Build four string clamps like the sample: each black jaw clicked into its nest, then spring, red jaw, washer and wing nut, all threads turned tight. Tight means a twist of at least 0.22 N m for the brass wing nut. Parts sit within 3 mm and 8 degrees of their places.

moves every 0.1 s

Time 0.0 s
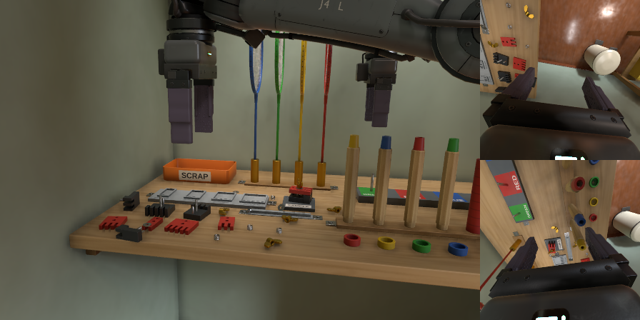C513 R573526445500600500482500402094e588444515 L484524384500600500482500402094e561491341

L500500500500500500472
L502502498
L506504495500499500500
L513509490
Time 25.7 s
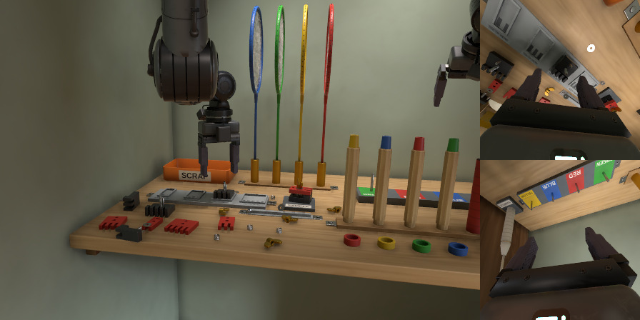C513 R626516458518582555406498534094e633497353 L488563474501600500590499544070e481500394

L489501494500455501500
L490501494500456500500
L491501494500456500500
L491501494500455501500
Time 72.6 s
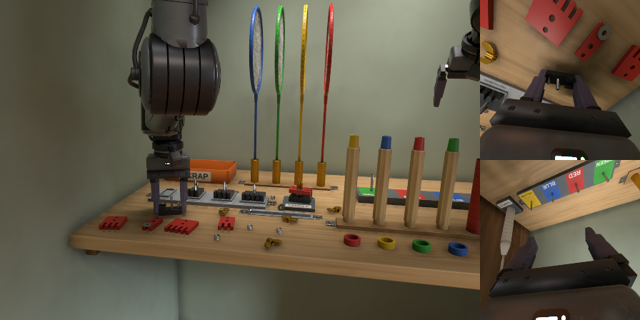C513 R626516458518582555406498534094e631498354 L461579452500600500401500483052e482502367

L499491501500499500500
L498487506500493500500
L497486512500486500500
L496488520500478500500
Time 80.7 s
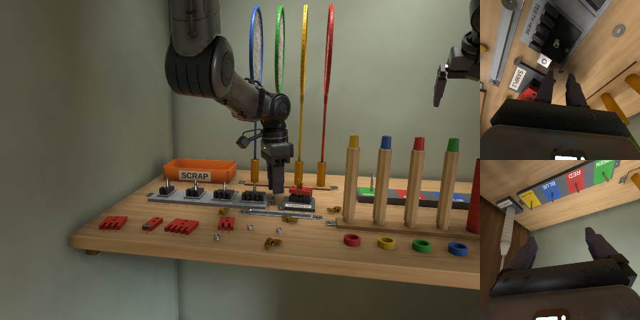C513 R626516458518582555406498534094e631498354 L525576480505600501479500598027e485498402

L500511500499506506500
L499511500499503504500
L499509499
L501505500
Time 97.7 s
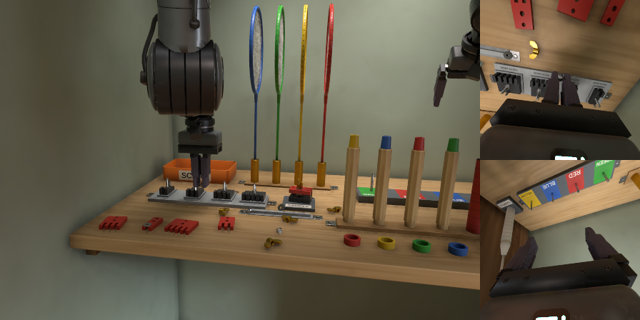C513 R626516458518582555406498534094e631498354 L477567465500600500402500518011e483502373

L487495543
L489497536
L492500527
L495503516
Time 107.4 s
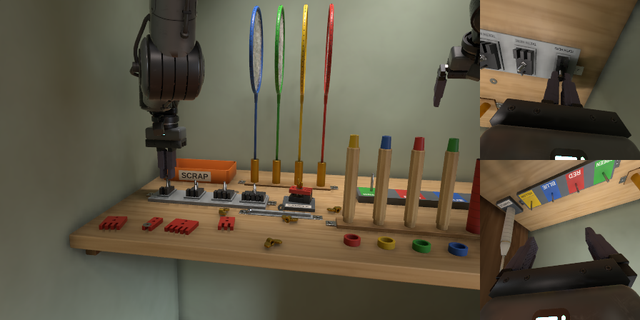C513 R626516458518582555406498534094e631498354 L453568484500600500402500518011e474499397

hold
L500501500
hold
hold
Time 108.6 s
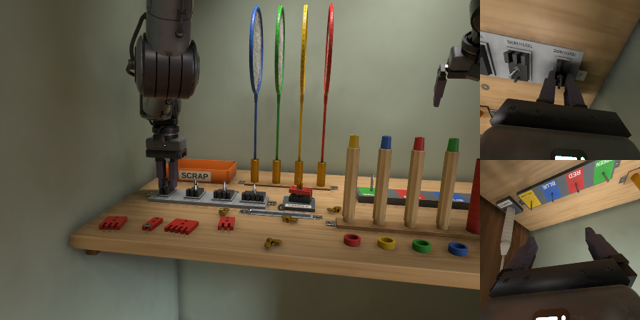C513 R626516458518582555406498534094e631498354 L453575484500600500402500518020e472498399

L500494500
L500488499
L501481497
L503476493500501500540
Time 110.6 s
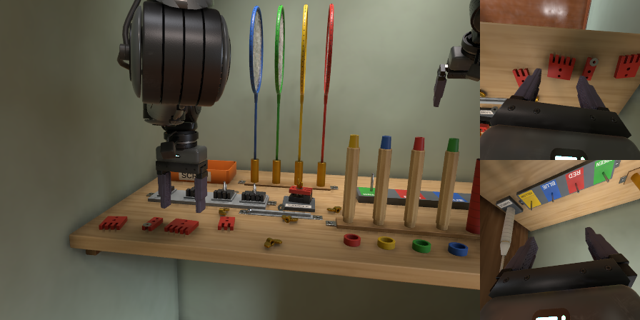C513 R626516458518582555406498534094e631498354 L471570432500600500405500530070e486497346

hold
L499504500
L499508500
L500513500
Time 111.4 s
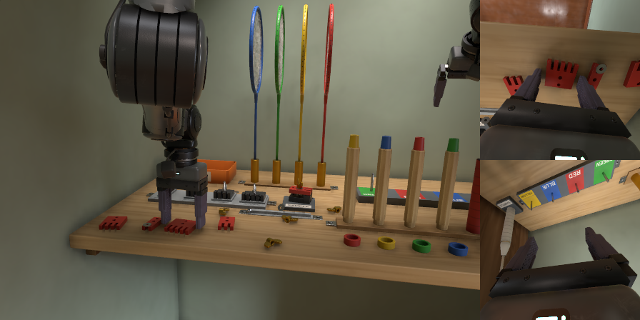C513 R626516458518582555406498534094e631498354 L471580432500600500405500530070e480497347

L500506500
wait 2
L500500500500500500460
L500500500500500500460
L500500500500500500460
hold
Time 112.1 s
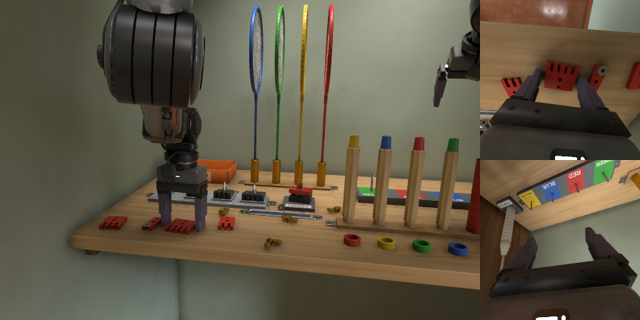C513 R626516458518582555406498534094e631498354 L471581432500600500405500530070e479497348

hold
L500500500500500500460
L500500500500500500490
L500500500500500500490
L500499500500500500490
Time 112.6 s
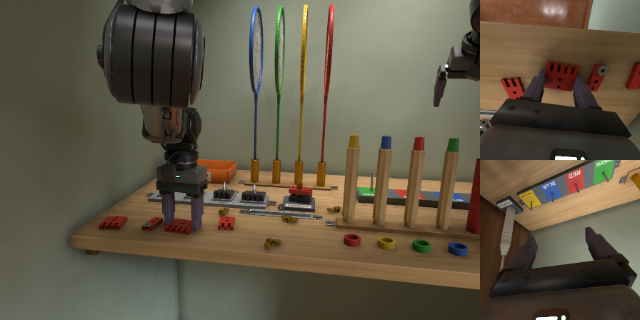C513 R626516458518582555406498534094e631498354 L471581432500600500405500530054e479497348

L501495500
L502490502
L507485507
L514482514500499500500
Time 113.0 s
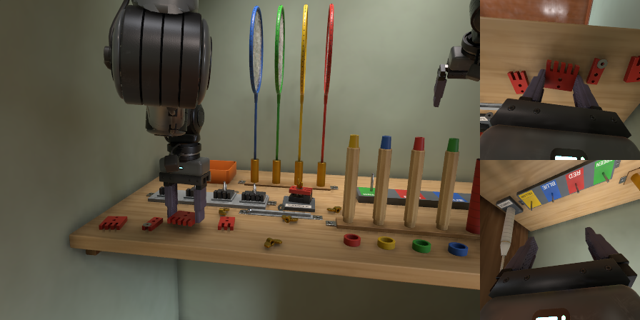C513 R626516458518582554406498534094e631498354 L474576434500600500405500530054e481497348

L522483524500498500500
L528486531500497500500
L532489535500497500500
L535491536500497500500
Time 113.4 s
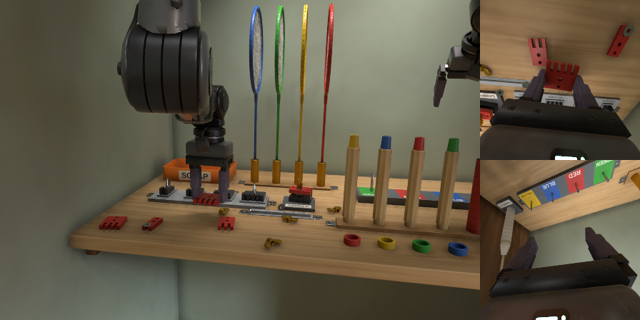C513 R626516458518582555406498534094e631498354 L487570448500600500403500526054e481500357

L536492536500497499500
L536492536500497499500
L535493536500497500500
L533494535500497500500
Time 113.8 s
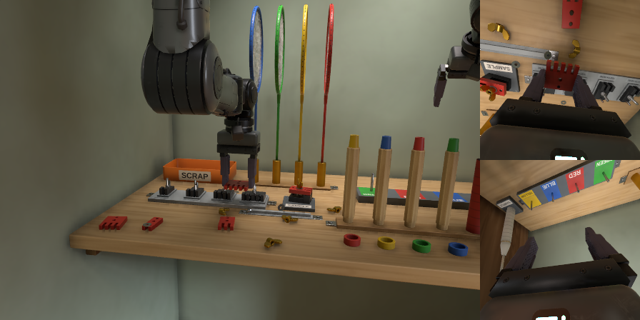C513 R626516458518582555406498534094e631498354 L502567464500600500402500521054e482502374

L528496530500497500500
L522499522
L513502513
L506503506
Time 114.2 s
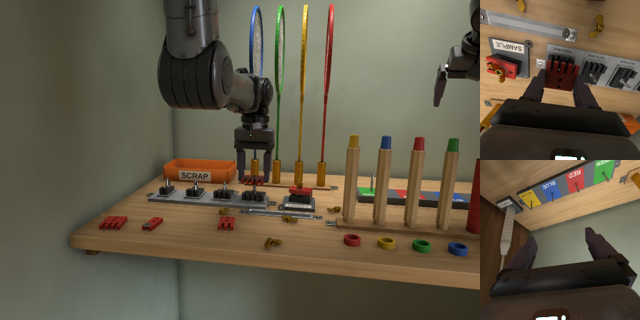C513 R626516458518582555406498534094e631498354 L510566473500600500402500519054e485502386

L502502502
hold
hold
L500500500500499500500
L500501500
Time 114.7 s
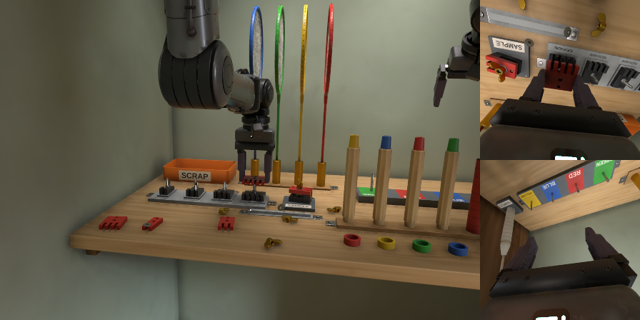C513 R626516458518582555406498534094e631498354 L511567473500600500402500518054e485501387

L501504500
L500506500501500500500
L500507500
L500508500
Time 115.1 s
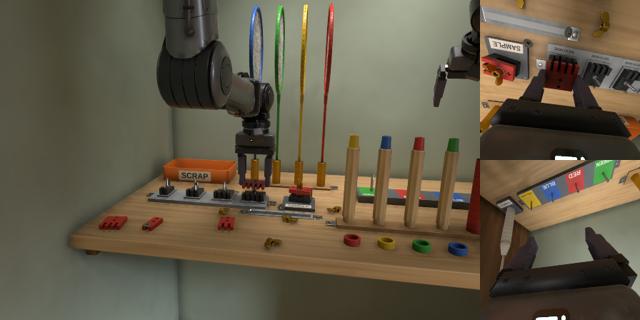C513 R626516458518582554406498534094e631498354 L511570473500600500402500518054e485501387

L500509500
L500508500500500500510
L500505500
hold
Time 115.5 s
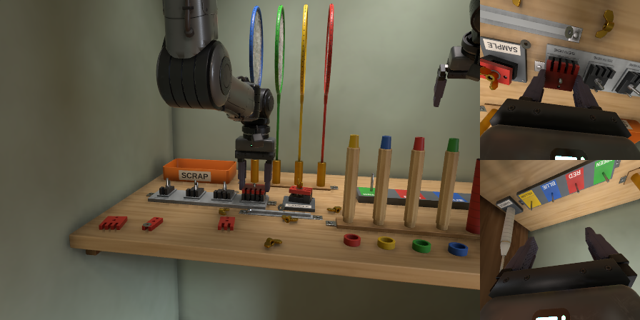C513 R626516458518582555406498534094e631498354 L511572473500600500402500518054e485501388

hold
hold
hold
L500499500
L500494499
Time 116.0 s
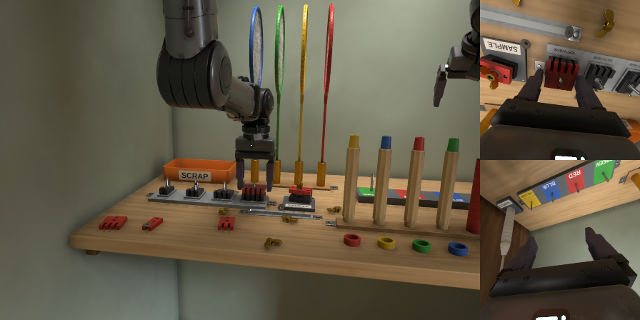C513 R626516458518582555406498534094e631498354 L511572473500600501402500518064e485501388

L499489498
L496486491500499500500
L492486482500498500484
L487493471499497500500
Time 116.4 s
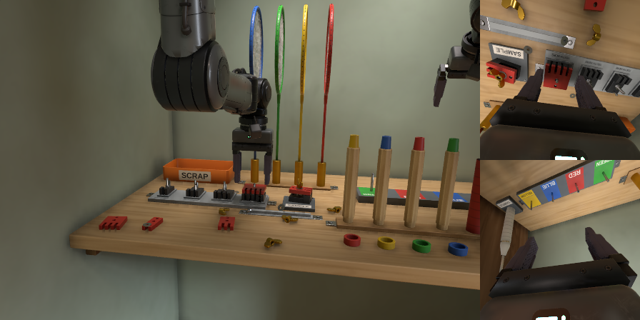C513 R626516458518582555406498534094e631498354 L508566467500600501401500516064e484502382

L483499462499496500500
L480504455500496500500
L479508453500495500500
L481509456500495500500
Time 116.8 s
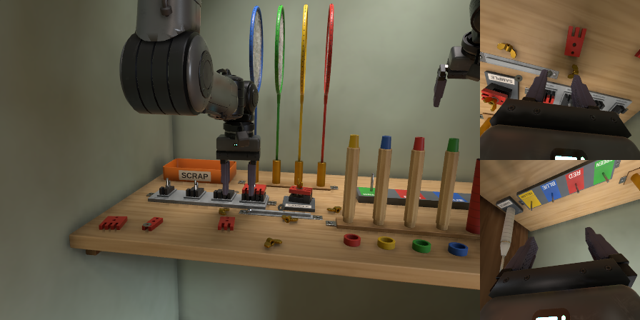C513 R626517458518582554406498534094e631498354 L500568448500600500400500509048e480501363

L483507462500496500500
L487505473
L492503483499499500500
L497501493
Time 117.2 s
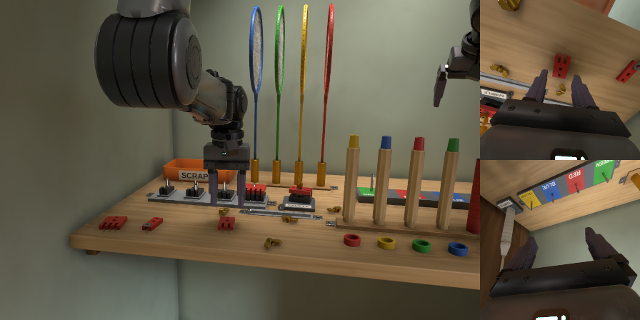C513 R626516458518582554406498534094e631498354 L495570437500600500400500506048e478498350

L500501498500499500500
hold
hold
L500504500
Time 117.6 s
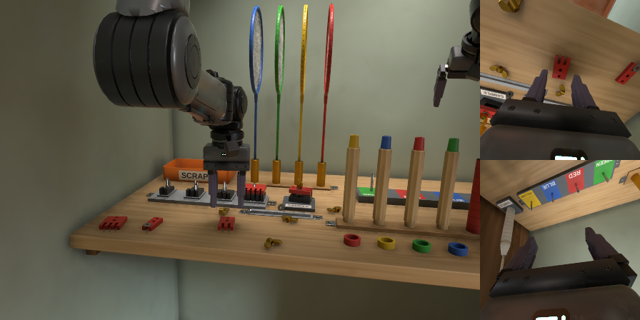C513 R626516458518582555406498534094e631498354 L495571437500600500400500505048e477498349

L500508500
L500513500
L500516500
L499517500
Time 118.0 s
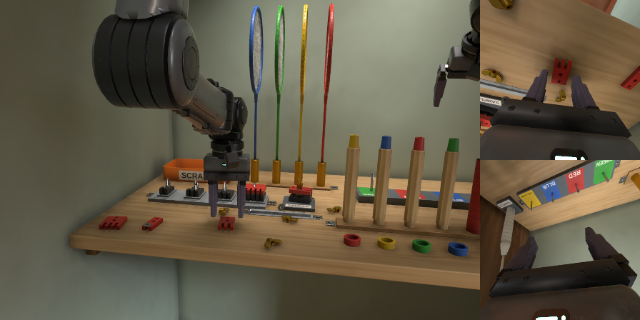C513 R626516458518582555406498534094e631498354 L495576437500600500400500505048e477498351

L499515500e494501506
L500510500e494501504
L500505500
hold
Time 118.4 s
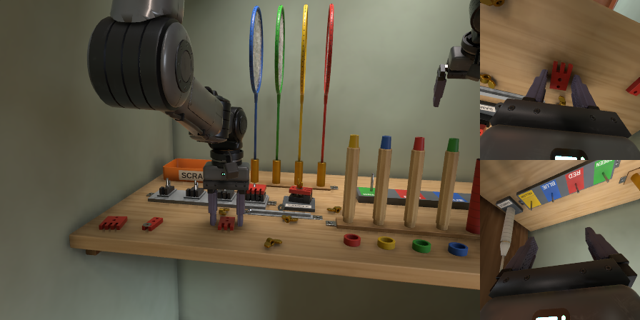C513 R626517458518582554406498534094e630498354 L494581436500600500400500505048e475499352

L501501500
L500500500500500500460
L500500500500500500460
L500500500500500500460
hold
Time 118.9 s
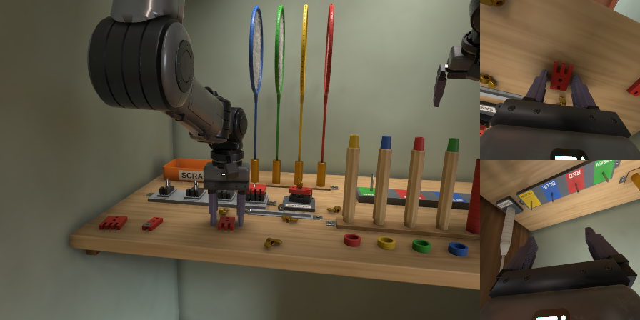C513 R626516458518582555406498534094e630498354 L495581436500600500400500505044e475499353

L500500500500500500460
L500500500500500500468
L500499500
L499494501
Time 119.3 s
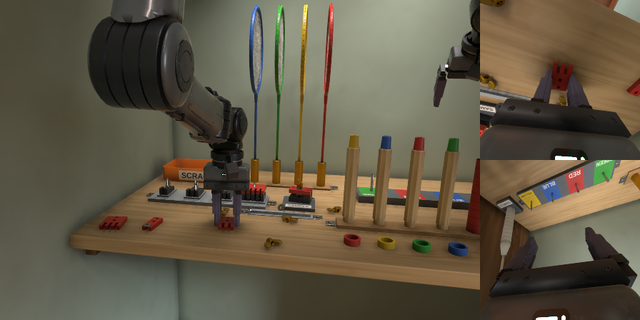C513 R626516458518582555406498534094e630498354 L495581436500600500400500505032e475499352

L498489503500501500500
L495484510
L491481520500502500500
L485482531500503500500
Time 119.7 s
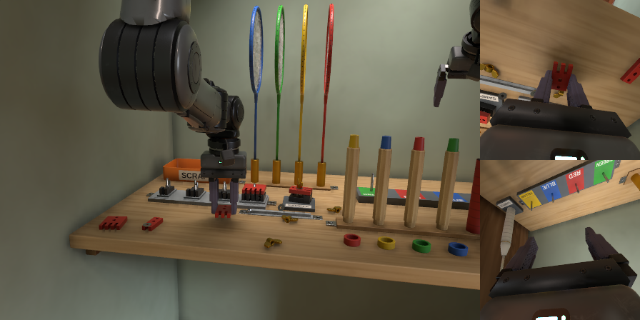C513 R626516458518582554406498534094e630498354 L492574441500600500400500507032e478499354

L480485540500503500500
L477488545500503500500
L476489547500504501500
L476490547500504501500
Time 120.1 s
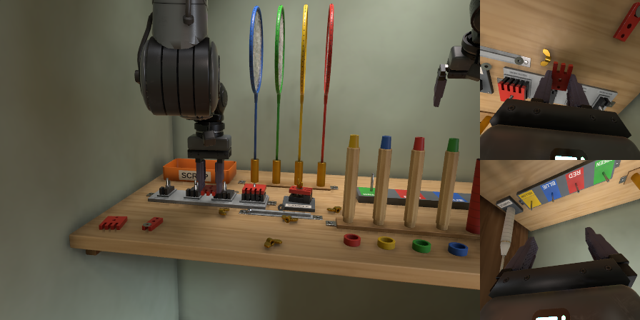C513 R626516458518582555406498534094e630498354 L483568460500600500401500512032e482502371

L476492546500504500500
L480495539500503500500
L485498530500503500500
L490501518
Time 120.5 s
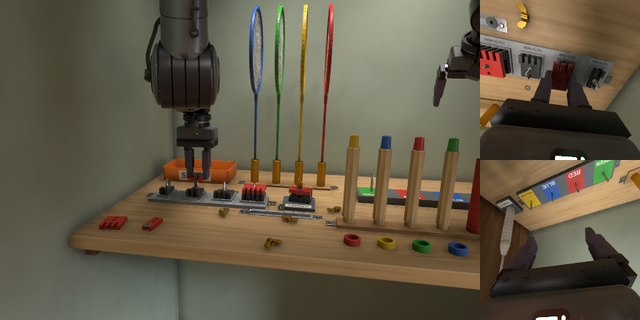C513 R626516458518582555406498534094e630498354 L475566476500600500401500517032e481501389

L495502508
L499502502
L500501501
hold
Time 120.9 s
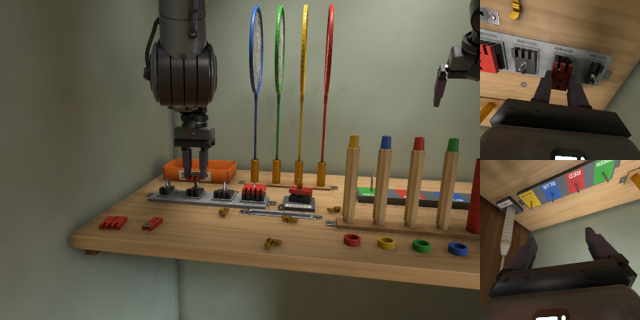C513 R626516458518582555406498534094e630498354 L472567480500600500402500518032e480501392

hold
L500501499
hold
L500504499
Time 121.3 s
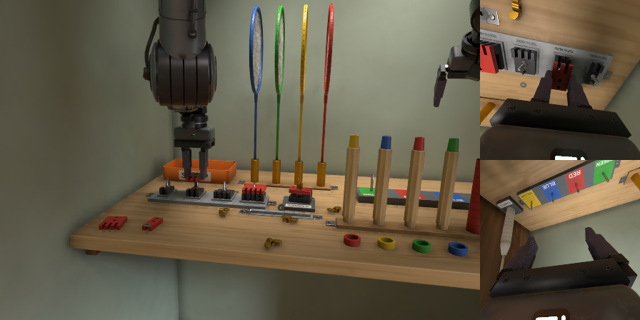C513 R626516458518582555406498534094e630498354 L472567480500600500402500518032e479501391

L500506500
L500507500
L500508500
L500509500501500500500
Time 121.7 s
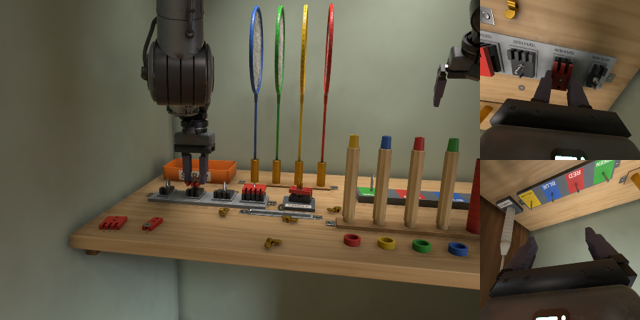C513 R626516458518582555406498534094e630498354 L473571480500600500402500518032e479501392

L500508500501500500510
L500505500
hold
hold
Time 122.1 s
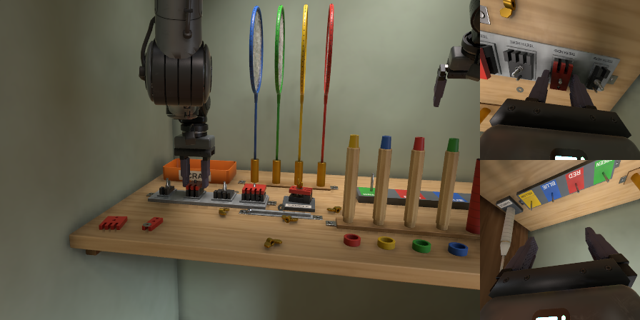C513 R626516458518582555406498534094e630498354 L472573480500600501402500518042e478501392

L500499500
L500495499
L499490498
L495486494
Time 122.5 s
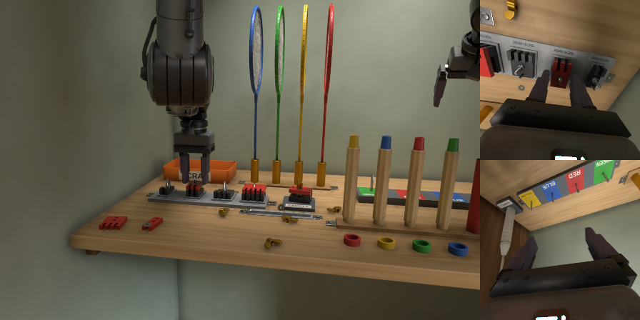C513 R626516458518582555406498534094e630498354 L472569479500600501402500518042e479501391

L489485488500499500517
L481490479499497500500
L475495472499496500500
L470500467500496501500
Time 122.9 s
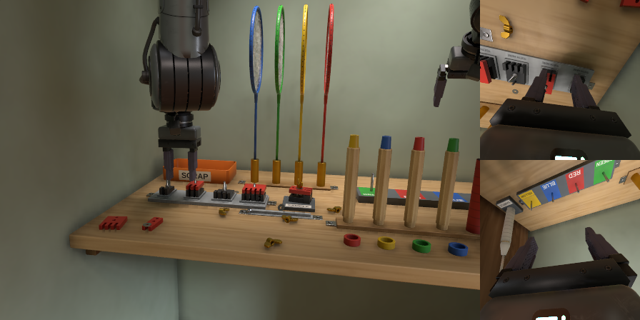C513 R626516458518582555406498534094e630498354 L463565469500600500401500514056e481502383

L468504463500496501500
L466506462500496500500
L466506463500496500500
L467506463500496500500
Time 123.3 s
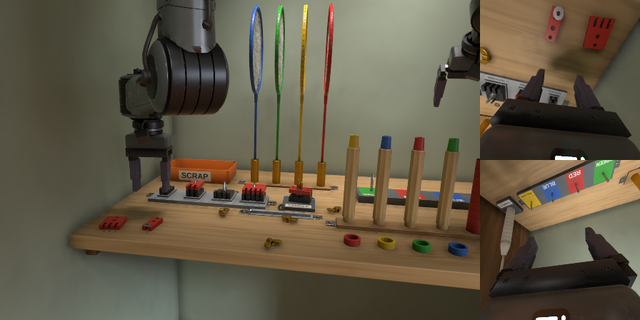C513 R626516458518582555406498534094e630498354 L448568452500600501400500507059e483502372

L468506464500496500500
L470505466499496500500
L474504472499497500500
L481503480500498500500
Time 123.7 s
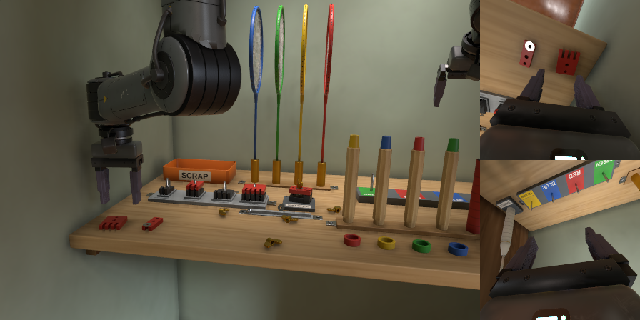C513 R626516458518582555406498534094e630498354 L435570438501600500400501502059e487502368

L489502488500498501500
L495500494
hold
hold
hold
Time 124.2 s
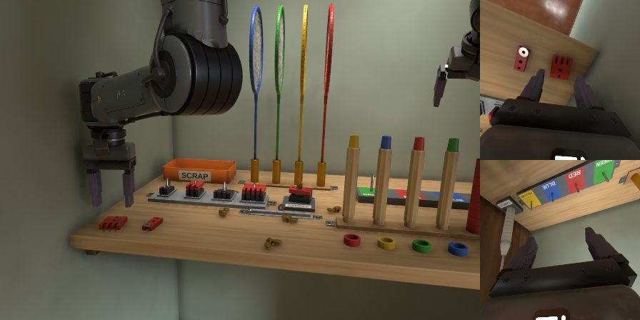C513 R626516458518582555406498534094e630498354 L433570436500600500400500501059e487502367

L500504500
L500509500
L500513500
L500517500
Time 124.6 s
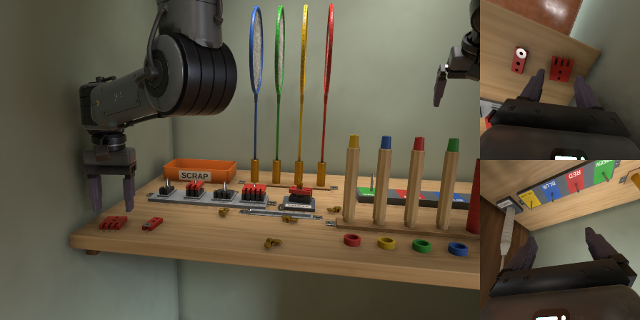C513 R626516458518582555406498534094e630498354 L433574436500600500400500501059e485502366

L500517501
L499514500
L500510500
L500506500
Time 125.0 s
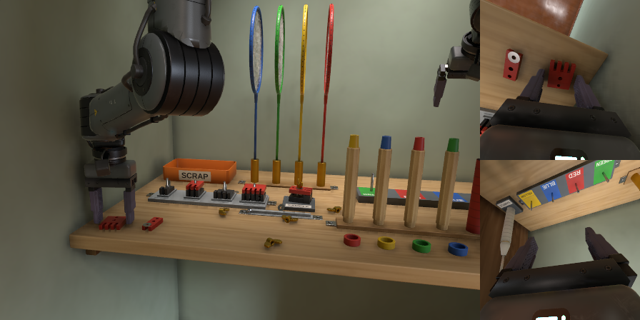C513 R626516458518582555406498534094e630498354 L433580436500600500400500501059e482502365

L500502500
hold
L500500500500500499460
L500500500500500499460
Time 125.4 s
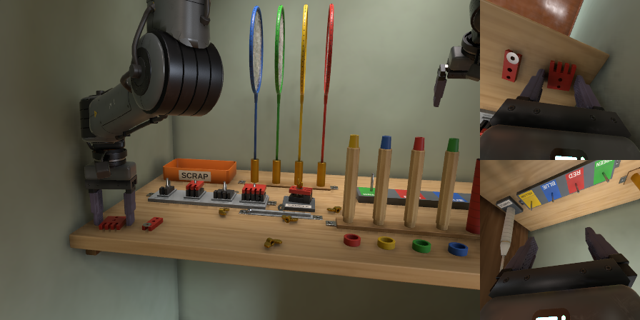C513 R626516458518582554406498534094e630498354 L433581436500600500400500501059e481502366

L500500500500500500460
hold
L500500500500500500460
L500500500500500500490
